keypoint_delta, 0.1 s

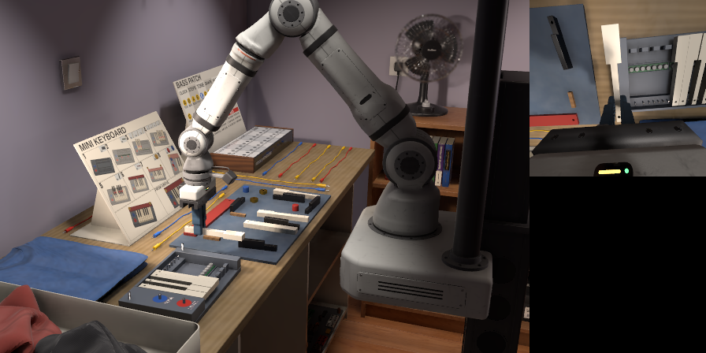R -158 622 1457, 0 100 1, -33 1 -95, 9. Base. Camera 718, 0 32 95, 100 0 0

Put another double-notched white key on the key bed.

R473501443496501490502500506 B500500500
